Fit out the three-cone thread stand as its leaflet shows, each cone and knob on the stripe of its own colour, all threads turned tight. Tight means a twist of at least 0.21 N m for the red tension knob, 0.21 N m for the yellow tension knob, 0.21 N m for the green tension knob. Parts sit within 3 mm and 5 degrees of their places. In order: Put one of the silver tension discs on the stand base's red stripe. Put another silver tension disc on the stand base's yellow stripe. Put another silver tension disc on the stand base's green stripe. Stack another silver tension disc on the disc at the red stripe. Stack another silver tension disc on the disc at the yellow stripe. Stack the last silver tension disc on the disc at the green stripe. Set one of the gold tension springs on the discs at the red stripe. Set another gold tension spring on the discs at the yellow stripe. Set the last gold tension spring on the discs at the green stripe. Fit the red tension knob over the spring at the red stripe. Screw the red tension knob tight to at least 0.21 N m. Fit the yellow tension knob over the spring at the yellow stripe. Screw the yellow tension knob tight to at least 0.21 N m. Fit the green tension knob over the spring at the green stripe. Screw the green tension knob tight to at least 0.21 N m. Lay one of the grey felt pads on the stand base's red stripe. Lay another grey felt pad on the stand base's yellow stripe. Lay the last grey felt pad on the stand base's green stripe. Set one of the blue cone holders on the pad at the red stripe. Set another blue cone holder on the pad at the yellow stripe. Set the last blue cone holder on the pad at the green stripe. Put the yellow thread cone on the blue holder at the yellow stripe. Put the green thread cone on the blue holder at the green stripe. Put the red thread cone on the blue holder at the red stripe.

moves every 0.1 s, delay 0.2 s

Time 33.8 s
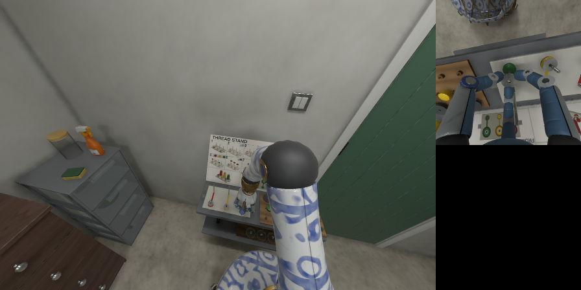C540 R536679342500600501440499580022t500482646i518510646m484510645e534550294

R500502500
R500502500
R500502500
R500503500i478488487m519492490
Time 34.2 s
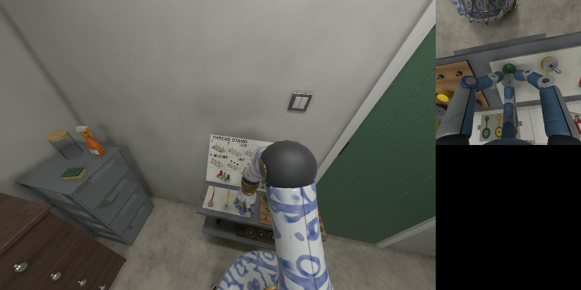C540 R536680342500600501440499580022t500482646i518510646m484510645e534550295

R500504500
R500505500
R500505500
R500505500
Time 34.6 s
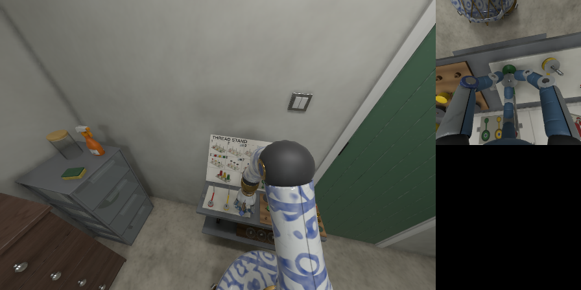C540 R536681342500600500440499580022t500482646i518510646m484510645e534551296

R500505500
R500505500
R500506499
R500506500
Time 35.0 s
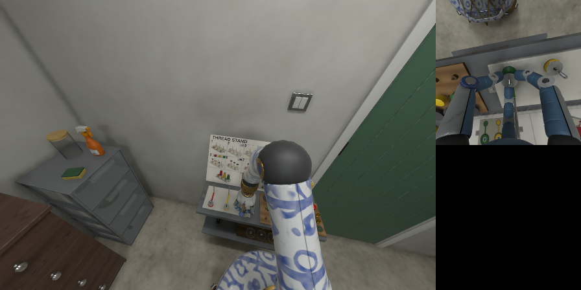C540 R536684342500600500440499580022t500482646i518510646m484510645e534553298

R501505500
R501505500
R500505500
R500504500
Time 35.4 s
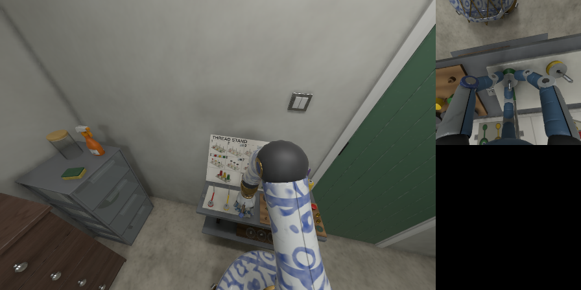C540 R536686342500600501440499580022t500482646i518510646m484510645e534554300

hold
hold
hold
R500499500500499500500t500508497i488494494m510496496
Rt500499500i499500500m501500500
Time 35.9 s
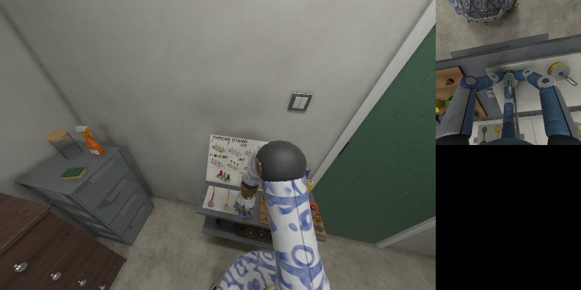C540 R536687342500600501440499580022t500482646i518510646m484510645e534555300

R500499500500499500500i501500500m499500500
R500498500t500499500i501500500m499501500
R501493499500499500500t500499499i501501499m499501499
R504487497500500500500t500498499i502501499m498501499
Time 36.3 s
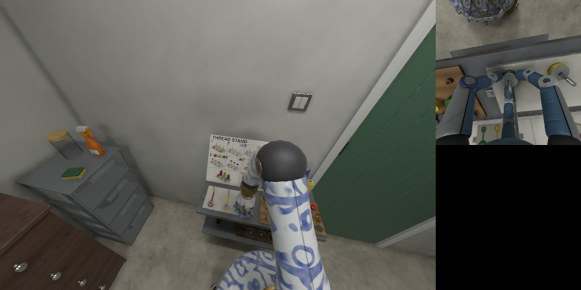C540 R536687342500600500438499579027t500480646i520511647m482511646e534554300

R514480490500505500500t500494500i504503500m496502500
R524475484499510500500i504503500m496502501
R533476482499514500500i502502501m496501501
R538481482500516499500
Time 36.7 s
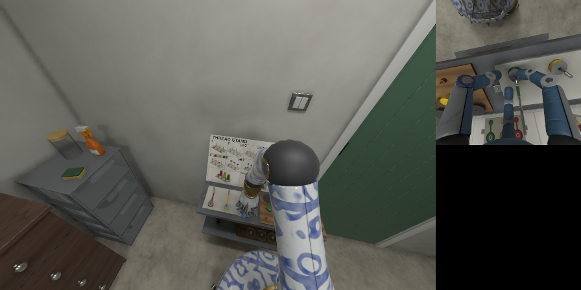C540 R541679338500600500444499583035t500475646i523513646m479513646e537548293

R543489484500517499500i499500500
R546496486499517500500t500499500
R548501490499517500500
R548503493500517500500e515504507
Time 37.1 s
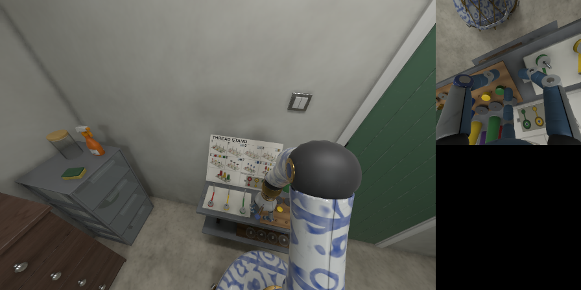C540 R560674331500600500466500594038t500474646i524514646m477513646e545544287

R548504494500517499500e515506509
R548505494499517499500
R548505493500517499500
R547506493500516499500
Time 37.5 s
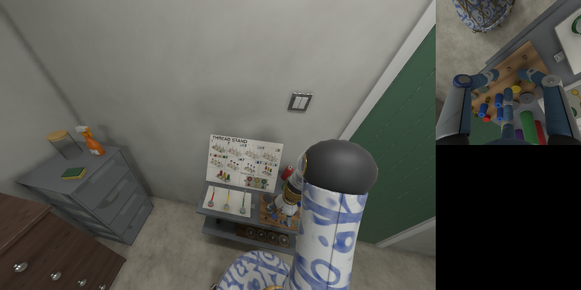C540 R581675328500600500491500600038t500473646i524514646m477513646e553546290

R542506494500513500500
R535506495500510500500
R522506497
R509506499
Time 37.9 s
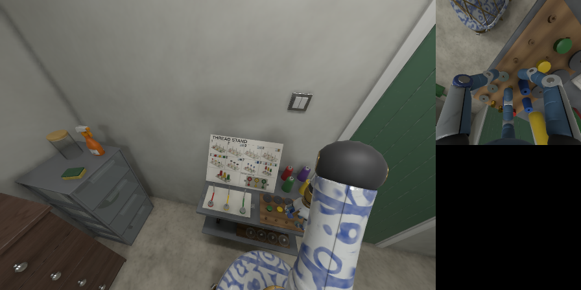C540 R599678325499600500512500599038t500473646i524514646m477513646e562550294

R502504500500500499500
hold
hold
hold
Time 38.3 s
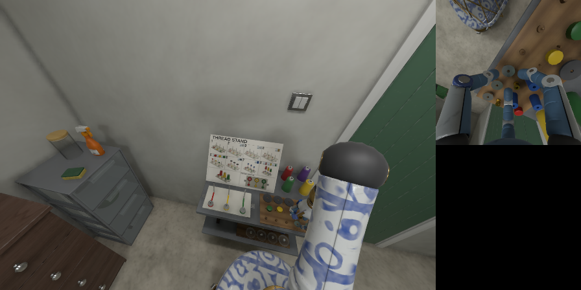C540 R602679325500600500513500599038t500473646i524514646m477513646e564551295

hold
R500506500
R500513499
R500518500
R500519500
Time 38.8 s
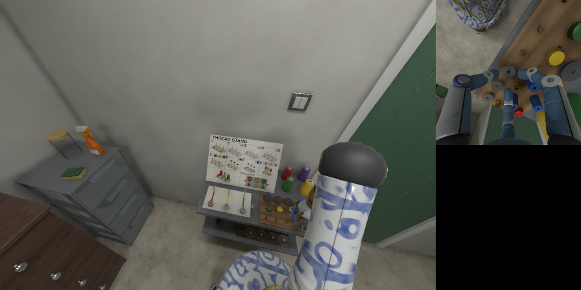C540 R602682325500600500513500599038t500473646i524514646m477513646e565553297

R500515500
R500509499
R500504500
R500501500
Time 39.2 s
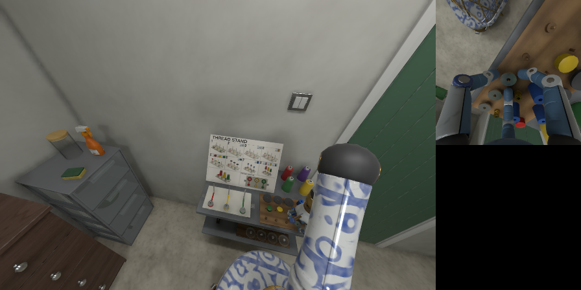C540 R602689325500600500513500599038t500473646i524514646m477513646e568556300

hold
hold
Rt500504500i496498500m504498500
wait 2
Rt500504500i496498500m504498500
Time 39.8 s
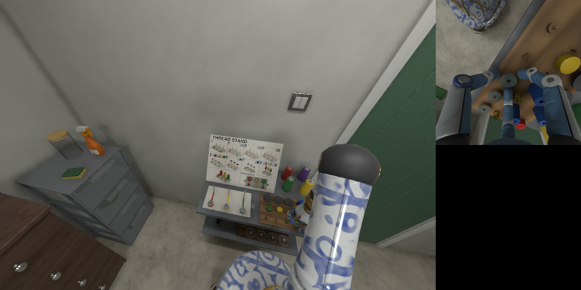C540 R602689325500600500513500599035t500475646i522513646m478512646e568556300

Rt500504500i497498500m504498500
Rt500504500i497498500
Rt500499500i500499500m500501500
Rt500505497i492495496m508496496
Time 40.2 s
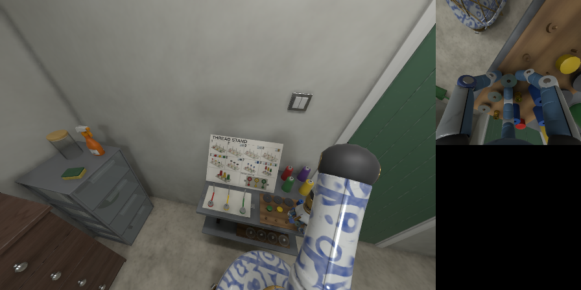C540 R602689325500600500513500599027t500479646i519511646m482510646e568556300

Rt500512495i484490492m516491492
Rt500517492i479488488m521488488
R500497500m519489489
R500492500m519491489
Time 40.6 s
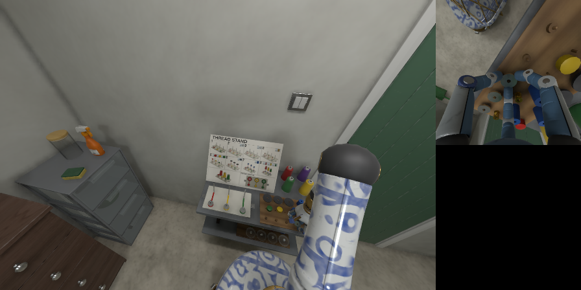C540 R602689325500600500513500599023t500481646i518510646m484509645e569557300

R494485501
R484480504t500514493i480487488
R473476507500498500500
R463475509500495500500
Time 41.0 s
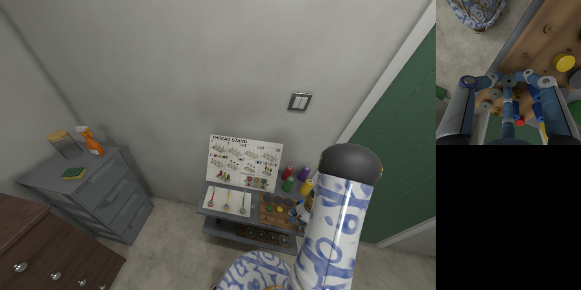C540 R600685325500600500513500599022t500481645i518511646m484508645e564553297

R456478510500493500500e467486487
R453483511499492500500
R452489511499493500500
R451495511500493501500
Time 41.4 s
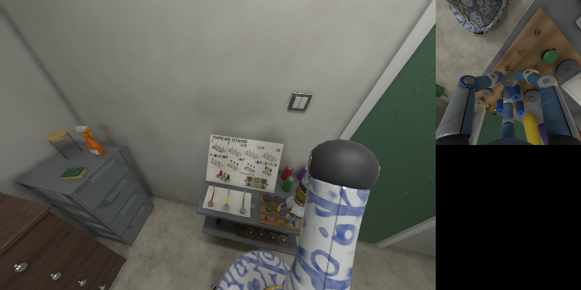C540 R583675329500600500505499600022t500481645i518510646m484508645e550546291

R451499512500493501500
R451502512500493500500i479488488m519492490
R450502512500492500500
R450501511500492501500
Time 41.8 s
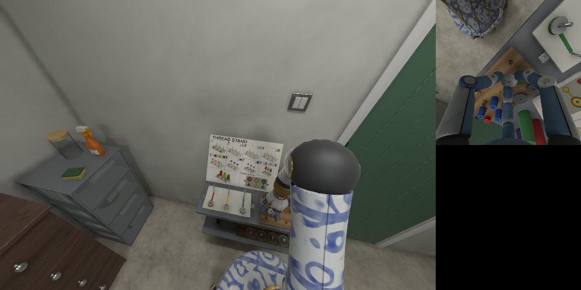C540 R562673334500600500494500600022t500481645i518510646m484508645e540546289

R451499511500493501500
R451495512500493500500
R450493512500493500500
R451493512501493501500e478505497
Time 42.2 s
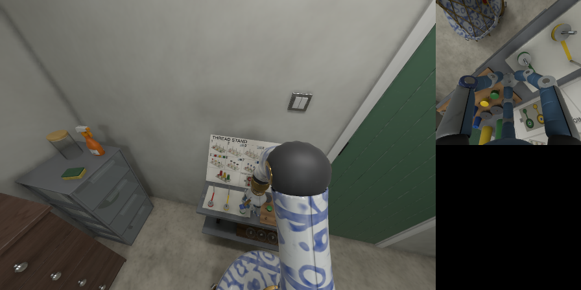C540 R540673339501600500483500599022t500481645i518510646m484509645e531547289

R451496513500493501500
R451501513500492501500
R451505513500492501500
R451508513501493501500
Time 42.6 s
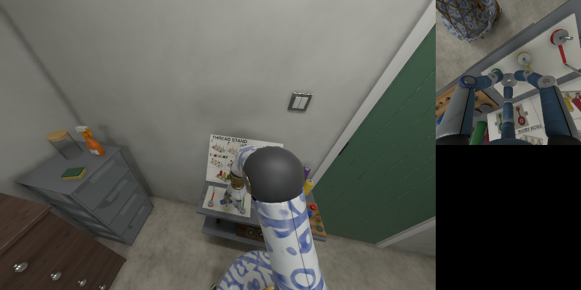C540 R518671345501600500472501596022t500481645i518510646m484509645e521550289

R455510512501494500500
R462510511500496500500
R473509508500498501500
R486508504
